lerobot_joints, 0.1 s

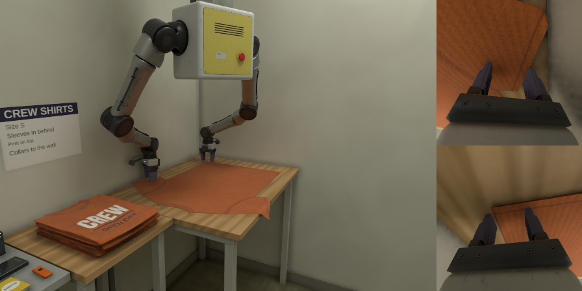R joints 17 29 -38 64 37 -65 -93, 438 -334 809, 0 0 -100, -94 -35 0, 55. L joints 23 23 -72 78 32 -67 -43, 357 121 809, 0 0 -100, 98 -18 0, 60. Torso joints 600. Base. Camera -979 863 1302, 72 -66 -21, -67 -74 1
{"right_j1.pos": 16.8, "right_j2.pos": 29.1, "right_j3.pos": -38.2, "right_j4.pos": 63.7, "right_j5.pos": 36.7, "right_j6.pos": -64.8, "right_j7.pos": -93.1, "right_grip.pos": 59, "left_j1.pos": 22.9, "left_j2.pos": 23.2, "left_j3.pos": -71.9, "left_j4.pos": 78.1, "left_j5.pos": 31.6, "left_j6.pos": -66.9, "left_j7.pos": -43.1, "left_grip.pos": 64, "t1.pos": 600.2, "forward.pos": 0.0, "left.pos": 0.0, "turn_left.pos": 0.0}

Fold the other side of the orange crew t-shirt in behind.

{"right_j1.pos": 16.9, "right_j2.pos": 28.9, "right_j3.pos": -38.2, "right_j4.pos": 63.3, "right_j5.pos": 36.7, "right_j6.pos": -64.5, "right_j7.pos": -93.3, "right_grip.pos": 59, "left_j1.pos": 22.9, "left_j2.pos": 23.0, "left_j3.pos": -71.9, "left_j4.pos": 77.4, "left_j5.pos": 31.6, "left_j6.pos": -66.4, "left_j7.pos": -43.3, "left_grip.pos": 64, "t1.pos": 600.2, "forward.pos": 0.0, "left.pos": 0.3, "turn_left.pos": 0.0}
